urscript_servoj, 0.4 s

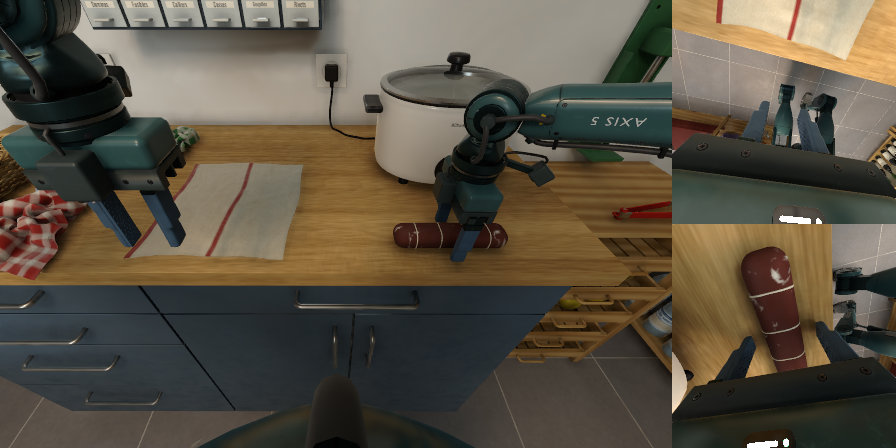R joints 111 43 -113 102 -76 79 -35, 464 -194 920, 1 0 -100, -100 0 -1, 85. L joints 114 55 -86 123 -65 102 -109, 338 203 1041, 0 0 -100, 0 -100 0, 40. Torso joints 323. Base. Head 0 42. Camera 113 0 1258, 74 0 -67, 0 -100 0
servoj([1.9455, 0.7440, -1.9695, 1.7806, -1.3305, 1.3774, -0.6128]) # right
rq_move(59) # right
servoj([1.9946, 0.9665, -1.5022, 2.1488, -1.1351, 1.7782, -1.9033]) # left
rq_move(161) # left
set_torso([0.323])
set_base([0.000, 0.000, 0.0000])
set_head([0.0014, 0.7330])

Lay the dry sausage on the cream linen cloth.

rq_move(73) # right
